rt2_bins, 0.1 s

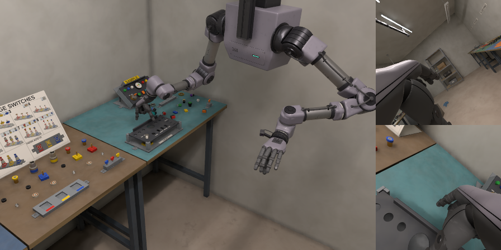R 350 -445 91, -4 18 -98, 30 -94 -18, 69, tips 15 -12 123, 25 101 126, 5 42 77, -11 40 66, -27 38 59. L 379 374 228, 60 22 -77, -72 -26 -64, 96, tips 15 12 123, 26 -105 124, 5 -106 125, -16 -106 122, -40 -102 103. Base. Camera 1241 960 981, -57 -66 -49, -76 65 1

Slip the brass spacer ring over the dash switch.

0 123 125 128 129 131 124 76 128 130 129 128 125 129 128 128 128 128 128 128 128 128 128 128 128 128 128 128 128 0 128 128 128 128 128 128 128 128 128 128 128 128 128 128 128 128 128 128
